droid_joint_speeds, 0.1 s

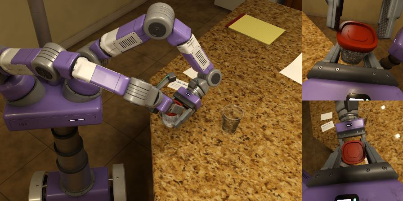R joints -55 76 4 40 30 66 102, 272 445 283, -42 57 -71, 81 59 0, 68. L joints 57 28 -22 100 50 93 24, 274 441 212, 55 -75 -37, -81 -59 0, 64. Torso joints 358. Camera 1093 257 1111, -71 10 -70, 12 99 2

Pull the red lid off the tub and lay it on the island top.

[-0.02, 0.04, -0.02, -0.26, -0.03, 0.19, 0.12, 0.38, 0.00, 0.00, 0.00, 0.00, 0.00, 0.00, 0.00, 0.42, 0.000]
